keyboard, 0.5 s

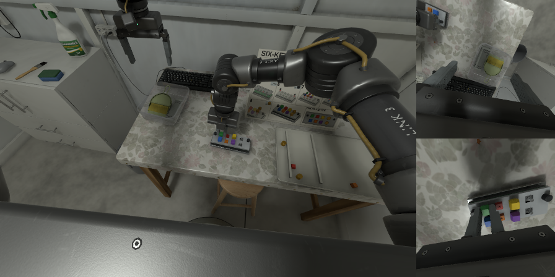R 57 550 404, 0 100 1, 97 0 -26, 17. L -181 277 488, 0 100 0, -100 0 10, 110. Base. Camera 603, 0 83 56, 100 0 0

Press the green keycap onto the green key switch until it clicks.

R> r11 x17
